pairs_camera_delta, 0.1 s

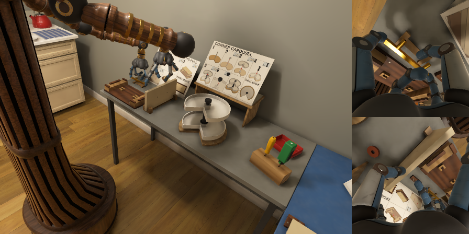R -90 -265 1486, -9 81 58, -76 -44 48, 39, tips 0 -30 179, 146 0 157, 0 29 179, -146 0 157. L -300 -299 1788, -19 86 47, 62 -26 74, 0, tips 0 33 167, 87 0 181, 0 26 113, -88 0 181. Base. Camera 866, 9 -81 -58

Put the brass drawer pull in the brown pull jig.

R: position x=+0 y=+0 z=+0 grip=+1 thumb thumb_x=+0 thumb_y=+0 thumb_z=+0 index index_x=+0 index_y=+0 index_z=+0 middle middle_x=+0 middle_y=+0 middle_z=+0 ring ring_x=+0 ring_y=+0 ring_z=+0 | L: position x=-3 y=-15 z=-27 rotation rx=+2.3 ry=+1.2 rz=-1.4 thumb thumb_x=+0 thumb_y=+0 thumb_z=+0 index index_x=-12 index_y=+0 index_z=+1 middle middle_x=+0 middle_y=+0 middle_z=+0 ring ring_x=+11 ring_y=+0 ring_z=+1 | base forward=+0 left=+0 turn_left=+0.0
